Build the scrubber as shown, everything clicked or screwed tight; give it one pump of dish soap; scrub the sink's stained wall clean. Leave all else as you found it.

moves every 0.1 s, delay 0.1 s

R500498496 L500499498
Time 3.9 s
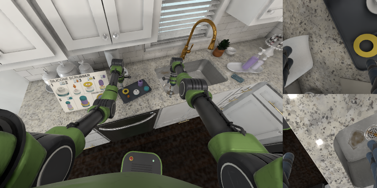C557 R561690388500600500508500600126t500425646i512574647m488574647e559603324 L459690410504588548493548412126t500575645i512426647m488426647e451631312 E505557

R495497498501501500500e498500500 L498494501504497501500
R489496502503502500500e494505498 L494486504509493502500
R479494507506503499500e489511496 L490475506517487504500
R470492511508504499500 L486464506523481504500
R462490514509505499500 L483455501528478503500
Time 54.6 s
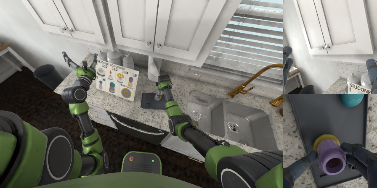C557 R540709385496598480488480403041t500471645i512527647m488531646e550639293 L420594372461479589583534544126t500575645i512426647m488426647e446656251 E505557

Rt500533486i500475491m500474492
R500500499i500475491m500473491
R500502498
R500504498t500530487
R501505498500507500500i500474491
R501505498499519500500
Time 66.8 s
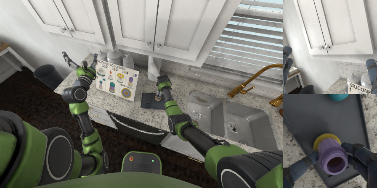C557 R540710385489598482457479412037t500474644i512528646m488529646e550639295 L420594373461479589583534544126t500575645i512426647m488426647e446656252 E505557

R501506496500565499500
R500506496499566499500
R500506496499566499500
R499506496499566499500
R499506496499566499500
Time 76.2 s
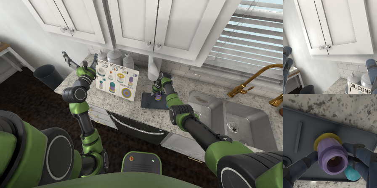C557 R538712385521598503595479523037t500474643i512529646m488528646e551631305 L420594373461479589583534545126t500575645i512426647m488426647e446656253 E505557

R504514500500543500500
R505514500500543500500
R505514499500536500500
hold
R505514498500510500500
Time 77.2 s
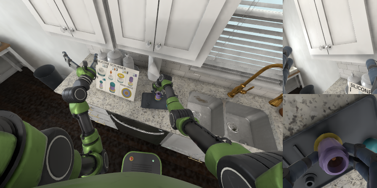C557 R539712386518598490588479457037t500475643i512530646m488529646e552635301 L420594373461479589583534545126t500575645i512426647m488426647e446656253 E505557

R505514497500539500500
R505514496500543500500
R505513495500544500500
R504513494499542500500
R503513494499531500500
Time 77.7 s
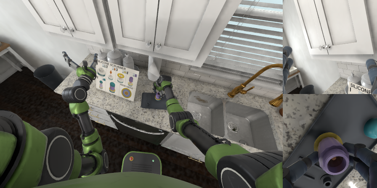C557 R539712386511598483558480421037t500475643i512530646m488529646e551637298 L420594373461479589583534544126t500575645i512426647m488426647e446656252 E505557

hold
hold
hold
hold
hold
R502508496t500515496i500486497m500485497
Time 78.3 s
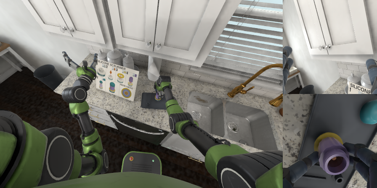C557 R539712386506598481537480409037t500476642i512530646m488529646e551638297 L420594373461479589583534545126t500575645i512426647m488426647e446656253 E505557

R501503498t500499500i500499500m500499500
R501502499t500498500i500501500m500501500
R501501498t500497500i500502500m500502500
R501498498t500497500i500503500m500503500
R501495497t500491501i500507500m500507500
R500490497t500488502m500508500
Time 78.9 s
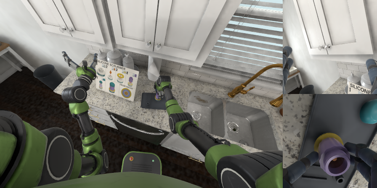C557 R539712385506598480535479409044t500472643i512534646m488533646e550638295 L420594372461479589583534544126t500575645i512426647m488426647e446656251 E505557

R500485498m500505500
R500479499
R500473500t500498501
R501470499t500499501i500500501
R499469498500498499500
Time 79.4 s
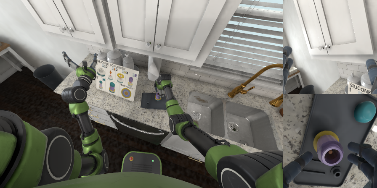C557 R539705385506598480535479409062t500460645i512539646m488539646e551638294 L420594372461479589583534544126t500575645i512426647m488426647e446656251 E505557

R491476492501486496500
R483484486501472491500
R486491483501463487500
R493493484502459484500
R504495488502459483500
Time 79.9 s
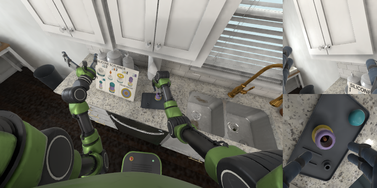C557 R535696382519597485555477420062t500460646i512539647m488539646e548641291 L420594372461479589583534544126t500575645i512426647m488426647e446656251 E505557

R511496491501458482500
R515495495501459482500
R517495498501458482500
R517494500500459482500
R517494501500458482500
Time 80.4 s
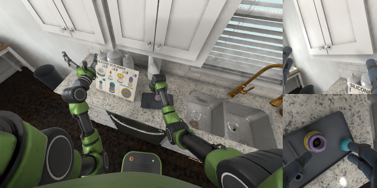C557 R540694379546588508584459463062t500460646i512539647m488539646e547644284 L420594372461479589583534544126t500575645i512426647m488426647e446656251 E505557

R515494502499458482500
R513495502499458483500
R511495503498458483500
R509496502497458484500
R507498501496458484500
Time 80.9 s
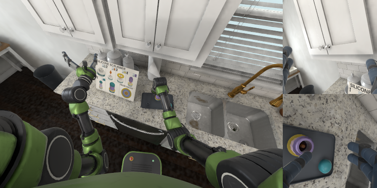C557 R546691381553575539577438516062t500460646i512539647m488539646e548647278 L420594372461479589583534544126t500575645i512426647m488426647e446656251 E505557

R505500499495458485500
R502501497494458485500
R500502495493457486500
R498504493492457487500
R498506490491457488500
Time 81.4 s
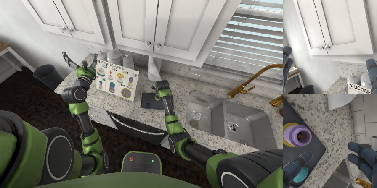C557 R547691382536569563537427558062t500460646i512539647m488539646e550650272 L420594373461479589583534544126t500575645i512426647m488426647e446656251 E505557

R497508486491457488500
R497510483490458488500
R497511479489458489500
R498512477488458489500
R499513475487458490500
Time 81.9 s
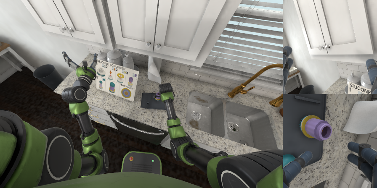C557 R545695377507574567481435574062t500460646i512539647m488539646e552652267 L420594373461479589583534544126t500575645i512426647m488426647e446656251 E505557

R501513473486458490500
R503513471486458491500
R506513470485458491500
R509513469485458490500
R512512471485458490500
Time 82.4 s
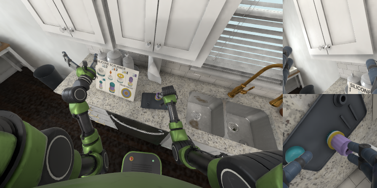C557 R545701365482587546431455556062t500460646i512539647m488539646e553653263 L420594373461479589583534544126t500575645i512426647m488426647e446656251 E505557

R516511474485458489500
R519510479486458489500
R523509485487458487500
R525507494489458486500
R527505507492459484500
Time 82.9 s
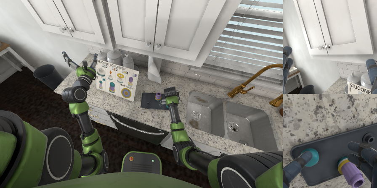C557 R552706354478597513403476510062t500460646i512539647m488539646e554653263 L420594373461479589583534544126t500575645i512426647m488426647e446656251 E505557

R525504517495461484500
R518502516498472488500
hold
hold
hold
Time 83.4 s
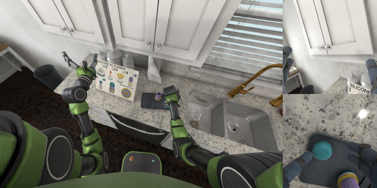C557 R561708359494600498407494465062t500460646i512539647m488539646e554652267 L420594373461479589583534544126t500575645i512426647m488426647e446656251 E505557

hold
R500499499500500500500
hold
hold
R503499509501493497500
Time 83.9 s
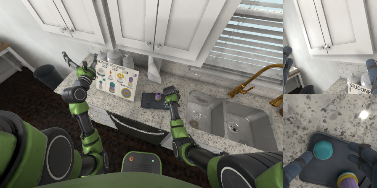C557 R561708359495600498407494464062t500460646i512539647m488539646e554652267 L420594373461479589583534544126t500575645i512426647m488426647e446656251 E505557

R505499518502488494500
R505499517503488495500
R503499510502493497500
hold
hold
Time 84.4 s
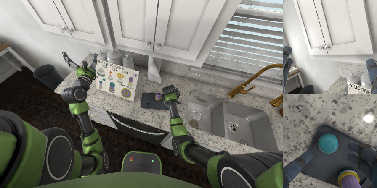C557 R563708364500600499412500453062t500460646i512539647m488539646e554651269 L420594373461479589583534544126t500575645i512426647m488426647e446656251 E505557

hold
R500480499
R500464499
R500465499
hold
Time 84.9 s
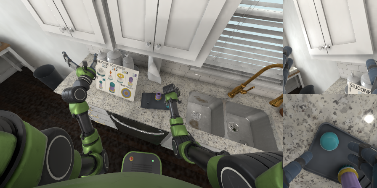C557 R563703364500600500412500453062t500460646i512539647m488539646e554651270 L420594373461479589583534544126t500575645i512426647m488426647e446656251 E505557

hold
hold
hold
B500501499
B501507494
